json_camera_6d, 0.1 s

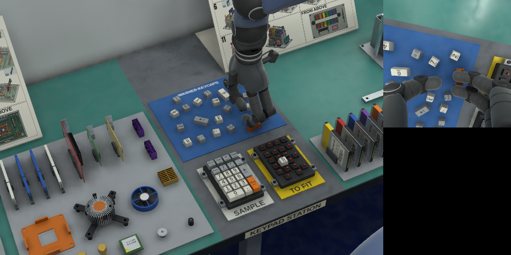R 133 -34 1547, 4 69 72, 54 59 -60, 18, tips 0 -22 158, 15 19 160, -15 19 160. Camera 1964, -3 -70 -72
{"arm": {"position": [0.133, -0.034, 1.547], "rotation": [0.842, -0.408, 0.353, 0.538, 0.593, -0.600], "gripper": 0.018, "thumb": [0.000, -0.022, 0.158], "index": [0.015, 0.019, 0.160], "middle": [-0.015, 0.019, 0.160]}}

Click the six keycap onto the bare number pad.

{"arm": {"position": [0.117, -0.035, 1.547], "rotation": [0.842, -0.408, 0.352, 0.538, 0.593, -0.600], "gripper": 0.019, "thumb": [0.000, -0.022, 0.158], "index": [0.015, 0.020, 0.160], "middle": [-0.015, 0.019, 0.160]}}
